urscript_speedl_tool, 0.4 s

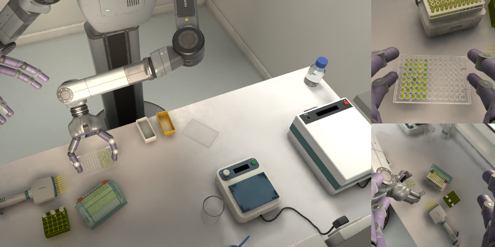R -412 737 589, 70 63 -34, -21 -27 -94, 151, tips 22 -87 176, 22 87 176, -22 87 176, -22 -87 176. L -261 1077 576, 29 72 -63, -91 0 -41, 107, tips 22 63 176, 22 -63 176, -22 -70 175, -22 70 175. Camera 1123, 5 82 57, 100 -6 0

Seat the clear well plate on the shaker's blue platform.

speedl(in_tool([0.000, 0.000, 0.000, 0.00, 0.00, 0.00]), a=5) # right
rq_move(0) # right
set_thumb([0.000, 0.000, 0.000]) # right
set_index([0.000, 0.000, 0.000]) # right
set_middle([0.000, 0.000, 0.000]) # right
set_ring([0.000, 0.000, 0.000]) # right
speedl(in_tool([0.041, 0.000, -0.042, 0.00, 0.00, 0.00]), a=5) # left
rq_move(74) # left
set_thumb([0.000, 0.000, 0.000]) # left
set_index([0.000, 0.000, 0.000]) # left
set_middle([0.000, 0.012, 0.002]) # left
set_ring([0.000, -0.011, 0.002]) # left
